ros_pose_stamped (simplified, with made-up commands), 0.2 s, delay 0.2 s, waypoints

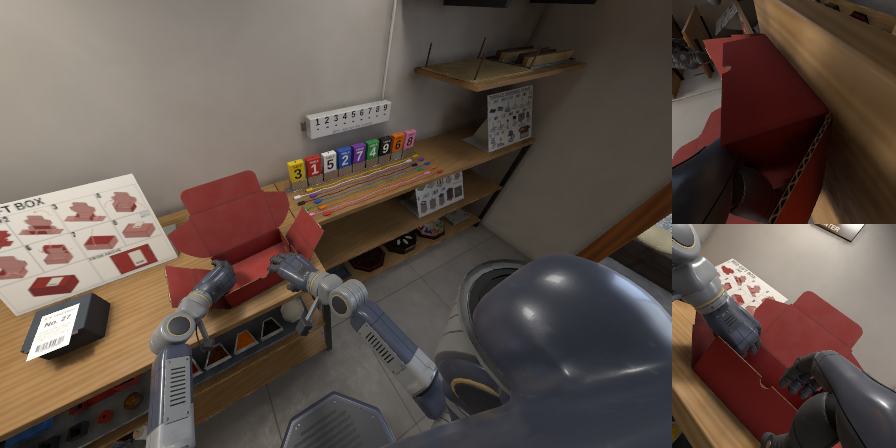R 467 -56 906, 52 27 -81, 72 38 58, 55, tips 15 12 124, 21 82 125, 4 82 125, -12 83 121, -27 85 109. L 600 110 868, 88 15 -45, -17 99 -1, 0, tips 11 -40 122, 20 -52 124, 3 -53 126, -12 -54 121, -28 -50 109. Base. Head -28 46. Camera 99 -39 1475, 62 -32 -72, -47 -88 0
right_pose: {position: {x: 0.4672, y: -0.0562, z: 0.9065}, orientation: {x: 0.494, y: 0.814, z: 0.261, w: 0.160}}
right_gripper: {position: 0.0552}
right_thumb: {thumb_x: 0.0155, thumb_y: 0.0119, thumb_z: 0.1245}
right_index: {index_x: 0.0213, index_y: 0.0818, index_z: 0.1253}
right_middle: {middle_x: 0.0041, middle_y: 0.0823, middle_z: 0.1252}
right_ring: {ring_x: -0.0125, ring_y: 0.0828, ring_z: 0.1215}
right_little: {little_x: -0.0273, little_y: 0.0848, little_z: 0.1093}
left_pose: {position: {x: 0.5995, y: 0.1097, z: 0.8675}, orientation: {x: -0.075, y: 0.847, z: 0.043, w: 0.524}}
left_gripper: {position: 0.0000}
left_thumb: {thumb_x: 0.0106, thumb_y: -0.0402, thumb_z: 0.1222}
left_index: {index_x: 0.0204, index_y: -0.0518, index_z: 0.1240}
left_middle: {middle_x: 0.0026, middle_y: -0.0528, middle_z: 0.1256}
left_ring: {ring_x: -0.0122, ring_y: -0.0536, ring_z: 0.1212}
left_little: {little_x: -0.0279, little_y: -0.0498, little_z: 0.1094}
base: {forward: 0.0000, left: 0.0000, turn_left: 0.000}
head: {pan: -0.485, tilt: 0.803}

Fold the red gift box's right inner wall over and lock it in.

right_pose: {position: {x: 0.4588, y: -0.1283, z: 0.9053}, orientation: {x: 0.399, y: 0.866, z: 0.273, w: 0.127}}
right_gripper: {position: 0.0550}
right_thumb: {thumb_x: 0.0153, thumb_y: 0.0116, thumb_z: 0.1245}
right_index: {index_x: 0.0212, index_y: 0.0820, index_z: 0.1253}
right_middle: {middle_x: 0.0041, middle_y: 0.0825, middle_z: 0.1252}
right_ring: {ring_x: -0.0124, ring_y: 0.0833, ring_z: 0.1215}
left_pose: {position: {x: 0.5999, y: 0.1092, z: 0.8532}, orientation: {x: -0.068, y: 0.842, z: 0.043, w: 0.534}}
left_thumb: {thumb_x: 0.0185, thumb_y: -0.0681, thumb_z: 0.1081}
left_index: {index_x: 0.0198, index_y: -0.0369, index_z: 0.1169}
left_middle: {middle_x: 0.0043, middle_y: -0.0431, middle_z: 0.1205}
left_ring: {ring_x: -0.0116, ring_y: -0.0513, ring_z: 0.1195}
left_little: {little_x: -0.0276, little_y: -0.0506, little_z: 0.1091}
base: {forward: 0.0001, left: -0.0006, turn_left: -0.001}
